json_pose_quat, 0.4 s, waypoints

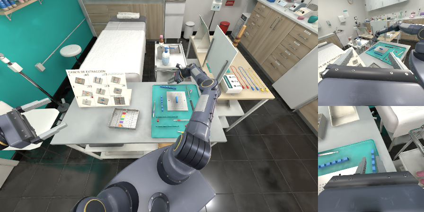R 617 -505 99, 50 55 -67, 74 -67 0, 28. L 413 174 436, 25 -96 -16, -94 -20 -27, 110. Base. Head -32 55. Camera 34 -39 787, 49 -30 -82, -52 -85 0
{"right": {"position": [0.617, -0.505, 0.099], "rotation": [0.167, -0.835, -0.369, -0.374], "gripper": 0.028}, "left": {"position": [0.413, 0.174, 0.436], "rotation": [0.322, 0.531, -0.544, 0.564], "gripper": 0.110}, "base": [0.000, 0.000, 0.000], "head": [-0.551, 0.963]}

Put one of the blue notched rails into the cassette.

{"right": {"position": [0.625, -0.504, 0.025], "rotation": [0.165, -0.836, -0.370, -0.370]}}
